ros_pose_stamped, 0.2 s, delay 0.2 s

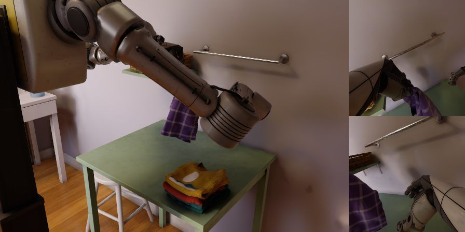R 620 -286 228, -2 77 -64, 100 7 6, 70, tips 12 8 134, 25 94 135, 6 94 135, -11 94 131. L 597 -83 393, 23 -27 -94, -97 5 -25, 0, tips 18 -45 135, 26 -56 136, 6 -54 137, -11 -51 131. Base. Camera -352 -831 662, 72 59 -36, 64 -77 0
right_pose: {position: {x: 0.6198, y: -0.2862, z: 0.2278}, orientation: {x: -0.607, y: -0.671, z: -0.308, w: 0.293}}
right_gripper: {position: 0.0700}
right_thumb: {thumb_x: 0.0115, thumb_y: 0.0076, thumb_z: 0.1341}
right_index: {index_x: 0.0250, index_y: 0.0936, index_z: 0.1354}
right_middle: {middle_x: 0.0062, middle_y: 0.0940, middle_z: 0.1350}
right_ring: {ring_x: -0.0112, ring_y: 0.0945, ring_z: 0.1314}
left_pose: {position: {x: 0.5974, y: -0.0826, z: 0.3935}, orientation: {x: 0.668, y: -0.723, z: 0.178, w: 0.006}}
left_gripper: {position: 0.0000}
left_thumb: {thumb_x: 0.0176, thumb_y: -0.0450, thumb_z: 0.1348}
left_index: {index_x: 0.0255, index_y: -0.0560, index_z: 0.1363}
left_middle: {middle_x: 0.0064, middle_y: -0.0544, middle_z: 0.1367}
left_ring: {ring_x: -0.0112, ring_y: -0.0510, ring_z: 0.1313}
base: {forward: 0.0000, left: 0.0000, turn_left: 0.000}

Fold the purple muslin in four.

right_pose: {position: {x: 0.6199, y: -0.2864, z: 0.2277}, orientation: {x: -0.607, y: -0.671, z: -0.308, w: 0.293}}
right_thumb: {thumb_x: 0.0115, thumb_y: 0.0077, thumb_z: 0.1341}
right_index: {index_x: 0.0251, index_y: 0.0940, index_z: 0.1351}
right_middle: {middle_x: 0.0063, middle_y: 0.0941, middle_z: 0.1348}
right_ring: {ring_x: -0.0113, ring_y: 0.0947, ring_z: 0.1312}
left_pose: {position: {x: 0.6012, y: -0.0866, z: 0.3936}, orientation: {x: 0.650, y: -0.750, z: 0.111, w: -0.056}}
left_thumb: {thumb_x: 0.0214, thumb_y: -0.0767, thumb_z: 0.1199}
left_index: {index_x: 0.0199, index_y: -0.0361, index_z: 0.1270}
left_middle: {middle_x: 0.0055, middle_y: -0.0424, middle_z: 0.1304}
base: {forward: 0.0001, left: 0.0001, turn_left: 0.000}
